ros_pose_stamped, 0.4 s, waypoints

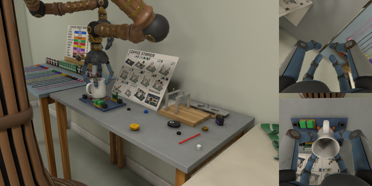R 399 39 117, 0 -1 -100, 71 70 0, 75, tips 0 -47 178, 48 -1 178, 0 47 178, -47 0 178. L 637 307 267, 0 0 -100, -100 6 0, 42, tips 0 31 179, 31 0 179, 0 -31 179, -31 0 179. Base. Camera -281 -1000 452, 66 68 -31, 72 -69 1
right_pose: {position: {x: 0.3989, y: 0.0395, z: 0.1167}, orientation: {x: 0.385, y: 0.923, z: -0.003, w: 0.001}}
right_gripper: {position: 0.0749}
right_thumb: {thumb_x: 0.0000, thumb_y: -0.0470, thumb_z: 0.1781}
right_index: {index_x: 0.0481, index_y: -0.0006, index_z: 0.1783}
right_middle: {middle_x: 0.0001, middle_y: 0.0475, middle_z: 0.1784}
right_ring: {ring_x: -0.0469, ring_y: 0.0002, ring_z: 0.1779}
left_pose: {position: {x: 0.6374, y: 0.3072, z: 0.2667}, orientation: {x: 0.687, y: -0.726, z: 0.001, w: 0.001}}
left_gripper: {position: 0.0418}
left_thumb: {thumb_x: 0.0000, thumb_y: 0.0307, thumb_z: 0.1787}
left_index: {index_x: 0.0307, index_y: 0.0000, index_z: 0.1786}
left_middle: {middle_x: 0.0000, middle_y: -0.0306, middle_z: 0.1785}
left_ring: {ring_x: -0.0307, ring_y: 0.0000, ring_z: 0.1786}
base: {forward: 0.0000, left: 0.0000, turn_left: 0.000}

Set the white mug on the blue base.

right_pose: {position: {x: 0.4007, y: 0.0402, z: 0.1130}, orientation: {x: 0.379, y: 0.925, z: 0.000, w: 0.002}}
right_gripper: {position: 0.0599}
right_thumb: {thumb_x: 0.0000, thumb_y: -0.0327, thumb_z: 0.1733}
right_index: {index_x: 0.0261, index_y: -0.0013, index_z: 0.1703}
right_middle: {middle_x: 0.0000, middle_y: 0.0253, middle_z: 0.1707}
right_ring: {ring_x: -0.0262, ring_y: 0.0001, ring_z: 0.1711}
left_pose: {position: {x: 0.6374, y: 0.3073, z: 0.2667}, orientation: {x: 0.687, y: -0.726, z: 0.000, w: 0.001}}
left_gripper: {position: 0.0421}
left_thumb: {thumb_x: 0.0000, thumb_y: 0.0313, thumb_z: 0.1791}
left_index: {index_x: 0.0312, index_y: 0.0000, index_z: 0.1785}
left_middle: {middle_x: 0.0000, middle_y: -0.0312, middle_z: 0.1785}
left_ring: {ring_x: -0.0312, ring_y: 0.0000, ring_z: 0.1785}
base: {forward: 0.0002, left: 0.0000, turn_left: 0.000}
